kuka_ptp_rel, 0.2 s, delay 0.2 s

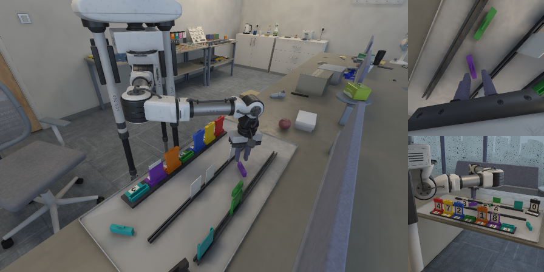R joints 22 91 -92 96 91 -89 -90, 720 231 81, -1 -1 -100, -28 -96 1, 26. Torso joints 577. Base. Camera 1147 -172 567, -73 39 -56, 46 89 2

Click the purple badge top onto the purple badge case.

PTP_REL {A1 -0.06, A2 -0.18, A3 -0.17, A4 0.04, A5 -0.19, A6 0.14, A7 0.11}
